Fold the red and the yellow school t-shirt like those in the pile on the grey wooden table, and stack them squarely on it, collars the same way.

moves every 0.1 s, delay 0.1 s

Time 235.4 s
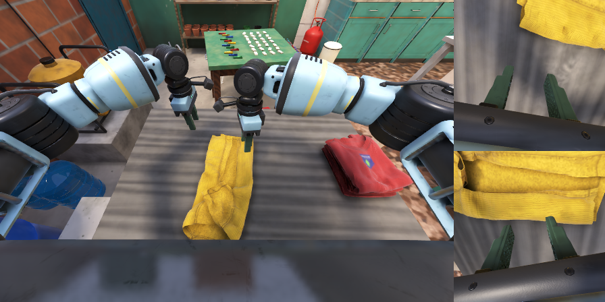C554 R516597333501599487494513599044e582540299 L471597353512599498490500401042e413546299 E500554

R510513532507510507500 L527515502500501499500
R507519530506509507500e507510497 L526517501
R505522527506507506500e503510498 L524518501500501499500
R502519521505505505500 L518516500
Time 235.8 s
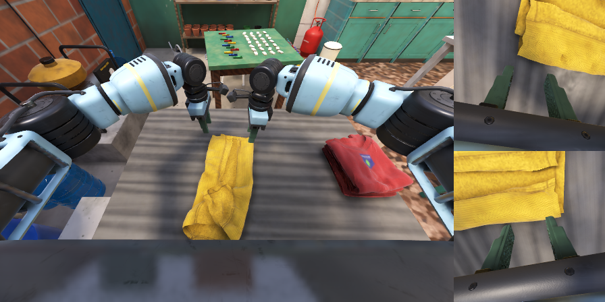C554 R520603346491600497508503600044e584544298 L482604354513599498488499401042e422549300 E500554

R500514514503504504500 L513511500
R500506507 L506505500
R500502502 L502501500
hold
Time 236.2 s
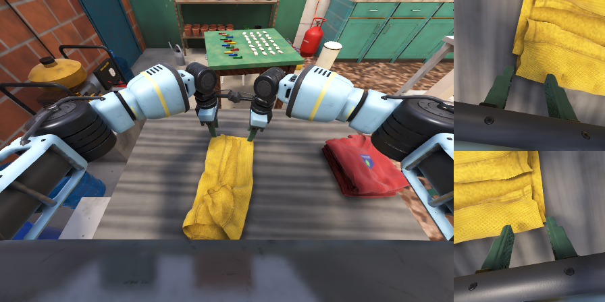C554 R521608351486599501512500599044e584546297 L487608354514599498488500401042e425550300 E500554

L500500500
L500501500
R500502501 L501502501499500499500
R500505501499500501500 L502505502
R500509502497500502500 L503508503497499499500
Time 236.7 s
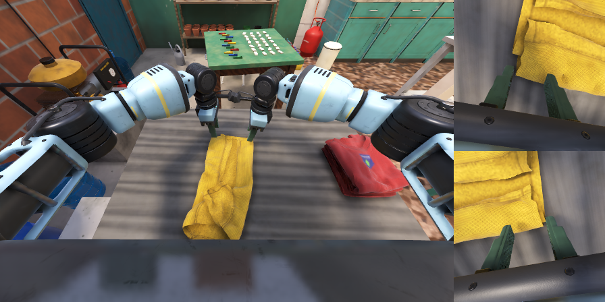C554 R521608351486599501512500599044e584547297 L487608354515599497488499401042e426551300 E500554

R500511502496499503500 L503511503496499499503
R500514502496499503500 L503514503496499498500
R500515501 L503516502497499498500
R500514500499500501500 L502515501
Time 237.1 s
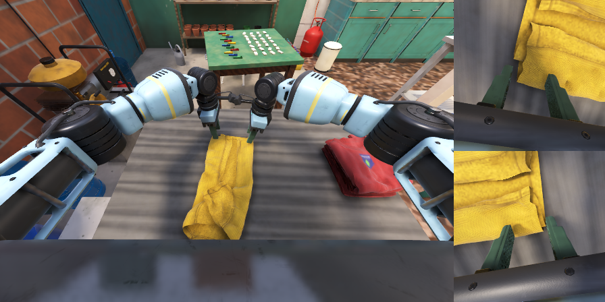C554 R521614352482598496511506599044e582551297 L489614356517598492489494401045e432554300 E500554

R500513500 L502513501
R500509500 L501511500
R500506500 L501508500
R500503500
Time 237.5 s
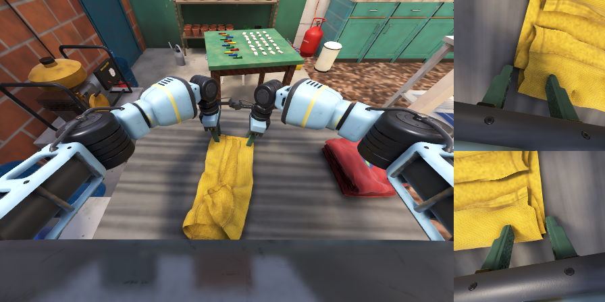C554 R521618352482598495511507599044e581553297 L489619356517598491489493401045e433556300 E500554

L500501500500500500497
L499500500500500500509
hold
hold
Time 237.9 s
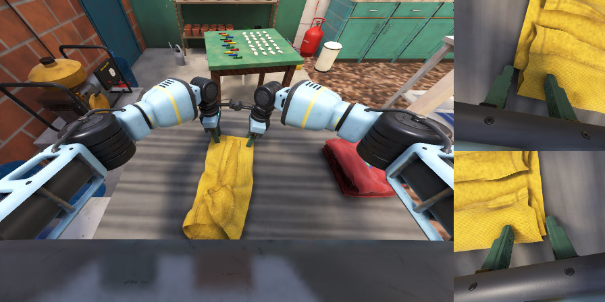C554 R521619352482598495511507599044e581554297 L489620356517598492489493401044e433556300 E500554

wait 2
R500501500
R500502500 L501502500
R499503500 L501503500
R499503500 L501504500
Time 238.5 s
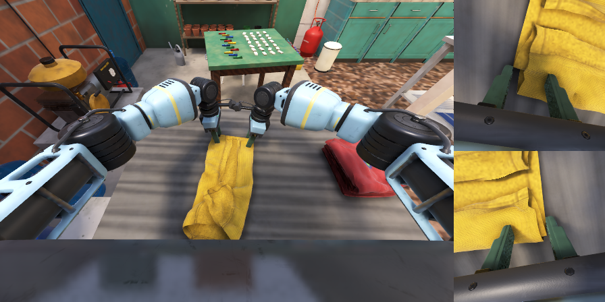C554 R521620352482598495511507599044e581554297 L490620356517598491489493401044e434557300 E500554

R499503500 L500504500
R500504500 L501504500
R500504500 L501503500
L501504499
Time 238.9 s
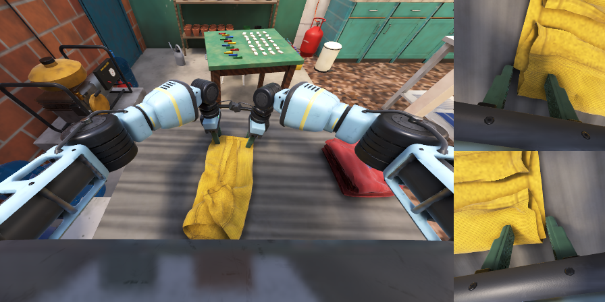C554 R521620352482598495511507599044e581554297 L490621356517598492489493401044e434557300 E500554

R500504500
hold
R499504499500500500493 L501504499499500500493
R499503498 L501503497
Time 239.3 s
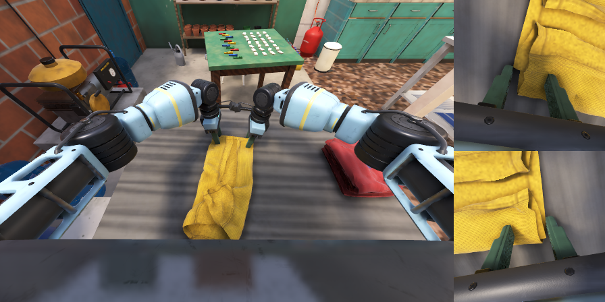C554 R520620352482598495511507599037e581555297 L490621356517598493490494401037e434557300 E500554

R500503497500500500494 L500503495499501500493
R500503496 L500503494
R500503496500500500493 L500503495499500500493
R500503496 L500503495
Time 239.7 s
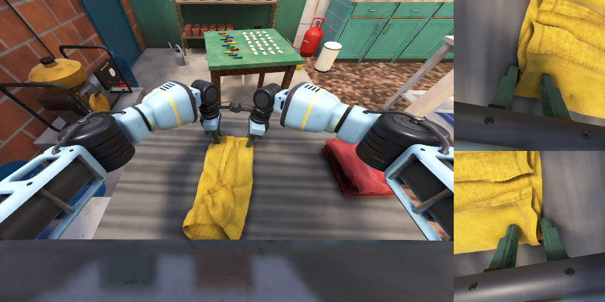C554 R520620350482598495511507599024e582555297 L490621354517598492489494401024e432558299 E500554

R500503496500500500494 L500503495499500500494
R500503496 L500504495
R500504496500500500494 L500504496500500500494
R500504495 L499503496
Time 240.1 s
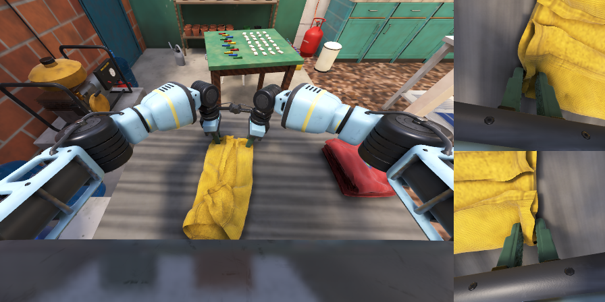C554 R520620349482598495511507599013e583555297 L490621353517598492489494401012e431558299 E500554

R500504496500500500495 L499503496500500500496
R500504496 L499504496
R500504497 L499504497499500500495
hold
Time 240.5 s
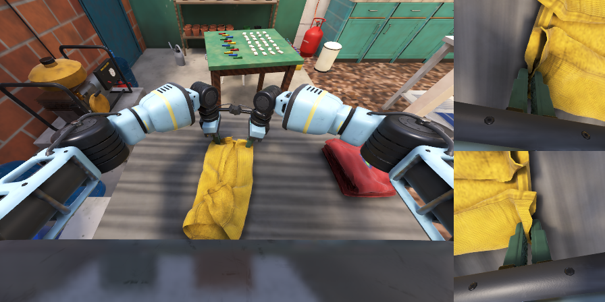C554 R520620348482598495511507599007e584555296 L490621351517598492489494401003e429558299 E500554

hold
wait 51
R500500498 L500499499
R500495498500500499500 L500494499500500501500
R499489498501500499500 L499488499501500501500
